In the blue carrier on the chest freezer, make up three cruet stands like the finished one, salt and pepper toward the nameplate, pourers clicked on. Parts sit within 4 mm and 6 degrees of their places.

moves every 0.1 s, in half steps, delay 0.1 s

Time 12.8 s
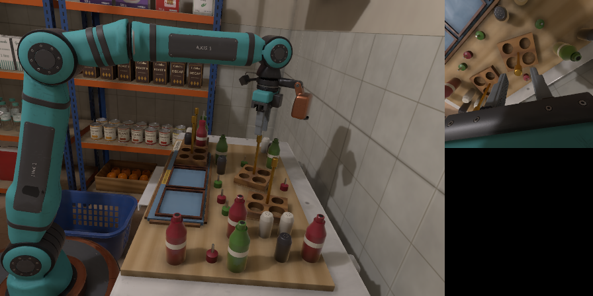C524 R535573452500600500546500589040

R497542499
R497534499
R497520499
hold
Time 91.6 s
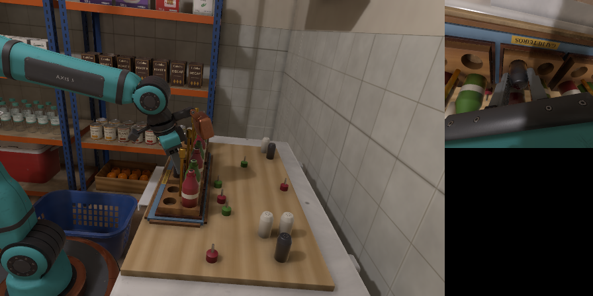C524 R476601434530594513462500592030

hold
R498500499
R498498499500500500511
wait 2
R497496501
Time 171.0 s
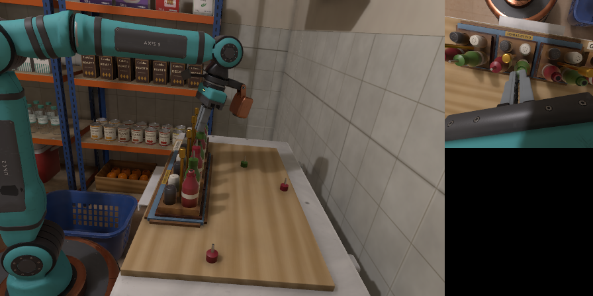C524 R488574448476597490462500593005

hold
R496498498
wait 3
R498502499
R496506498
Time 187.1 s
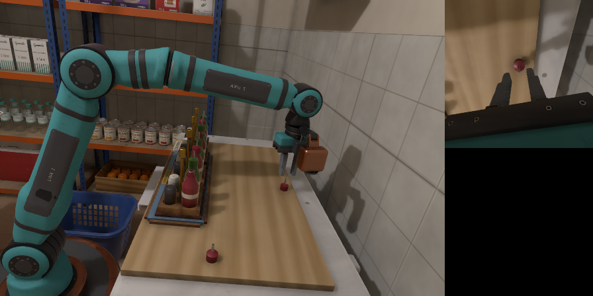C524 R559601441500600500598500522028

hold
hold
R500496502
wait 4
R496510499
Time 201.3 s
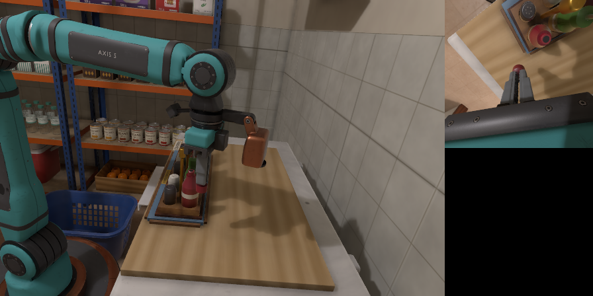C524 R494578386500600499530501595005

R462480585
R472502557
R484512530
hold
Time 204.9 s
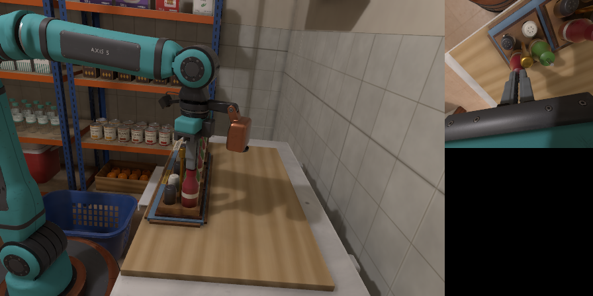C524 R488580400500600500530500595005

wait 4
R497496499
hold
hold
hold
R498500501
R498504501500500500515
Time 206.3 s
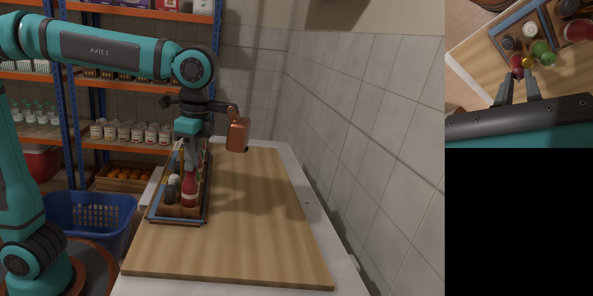C524 R487580400500600500530500595020

R498486501
R497472503
R490444514
R479418532
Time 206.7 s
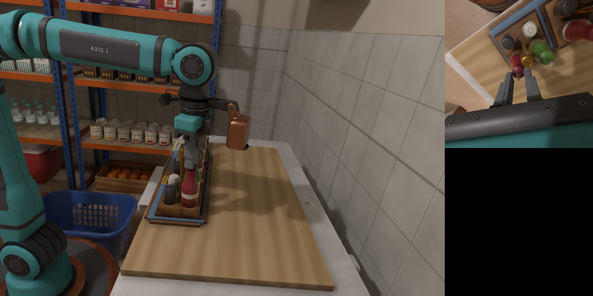C524 R487578401500600500530500595020

R463396558
R450388581500500500540
R442384596500500500540
R436384604502500499540
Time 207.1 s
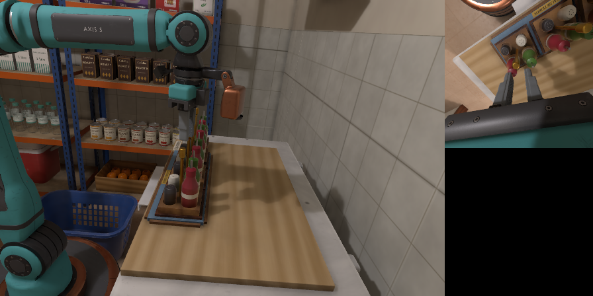C524 R482562410501600499530501595032

R434394609503500501527
R432408609
R436434604
R441462594
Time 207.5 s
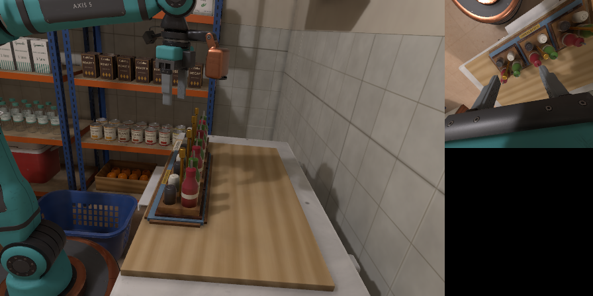C524 R471546427500600500530500595070

R455490571
R469508548
R484514524
hold
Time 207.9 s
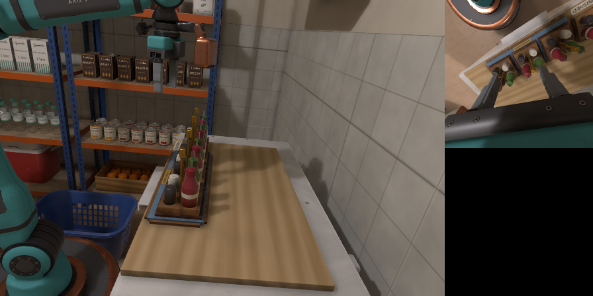C524 R465543438500600500530500595070

hold
hold
hold
hold
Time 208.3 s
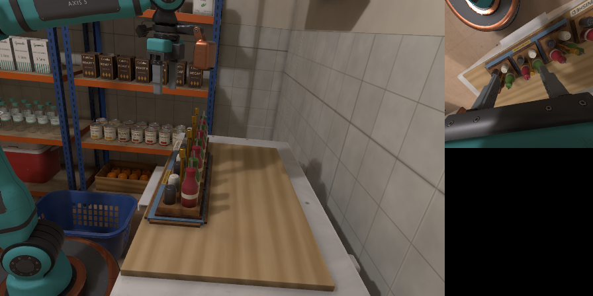C524 R464545439500600500530500595070

hold
hold
hold
hold
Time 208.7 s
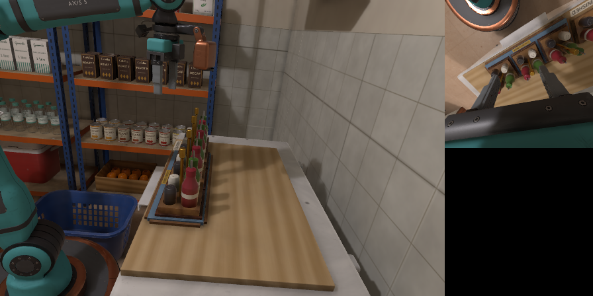C524 R464545439500600500530500595070

hold
hold
hold
hold
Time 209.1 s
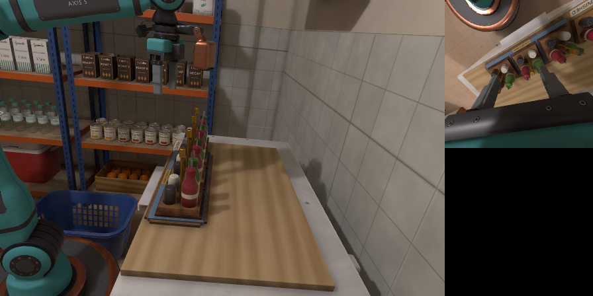C524 R464545439500600500530500595070

done
